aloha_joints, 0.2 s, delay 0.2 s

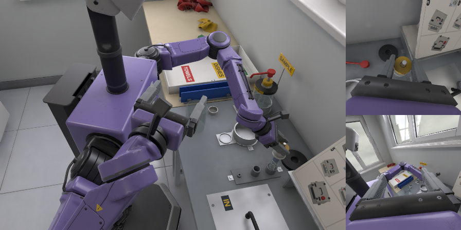R joints 142 94 93 133 151 58 -37, 270 -147 598, 18 98 -7, 98 -18 -7, 94. L joints 96 36 73 105 19 76 65, 629 102 184, 76 -1 -65, 0 -100 1, 44. Torso joints 763. Base. Camera 346 -527 962, -15 66 -74, 97 23 0
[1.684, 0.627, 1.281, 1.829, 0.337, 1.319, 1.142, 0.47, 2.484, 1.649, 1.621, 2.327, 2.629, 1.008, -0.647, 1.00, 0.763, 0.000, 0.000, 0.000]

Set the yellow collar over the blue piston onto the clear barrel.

[1.658, 0.620, 1.270, 1.816, 0.311, 1.302, 1.166, 0.41, 2.482, 1.647, 1.619, 2.325, 2.630, 1.007, -0.649, 1.00, 0.763, 0.000, 0.000, 0.000]
